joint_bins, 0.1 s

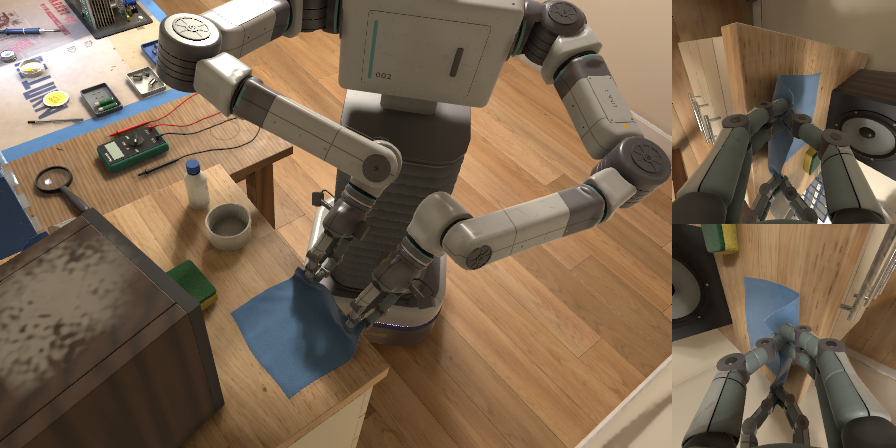R joints 111 31 -106 108 -124 93 113, 582 -145 52, 57 -38 -73, -61 41 -68, 0, tips 0 -7 146, 12 3 148, -12 3 147. L joints 86 28 -80 87 -114 49 17, 671 -57 51, 50 -50 -70, 50 -49 71, 0, tips 0 7 147, 12 -4 148, -12 -4 148. Torso joints 205. Camera 1159 -74 914, -63 -4 -78, -14 99 6

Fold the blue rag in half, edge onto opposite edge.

128 133 132 119 139 125 119 0 128 128 128 128 128 128 128 128 128 130 121 129 119 131 128 124 0 128 128 128 128 128 128 128 128 128 128
